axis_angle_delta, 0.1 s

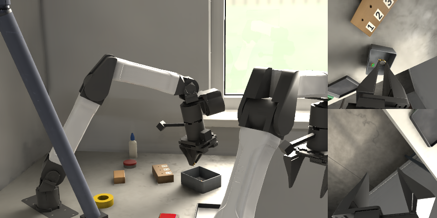R 401 -292 118, -5 4 -100, -3 100 4, 75. L 448 105 74, 19 -9 -98, 98 -5 19, 15. Camera -523 -752 566, 68 69 -24, 70 -71 -3

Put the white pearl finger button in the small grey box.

left position: -0.1 -0.3 -0.5; rotation: 0.46 0.70 -0.55 0.7; gripper: 1.2
